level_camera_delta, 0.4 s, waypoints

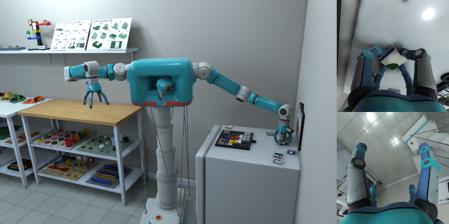R -450 422 1507, 0 100 0, 99 0 -14, 126, tips 0 -73 123, 72 0 123, 0 72 123, -72 0 123. L 701 743 1544, -1 100 -1, -61 -1 -80, 43, tips 0 27 123, 27 0 124, 0 -29 123, -29 0 123. Base. Camera 756, -1 31 95, 100 4 0

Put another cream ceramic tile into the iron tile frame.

R500500500i500500500r500500500 L489478509500490500483t500489496i482500493m500516495r518500494 B500500500
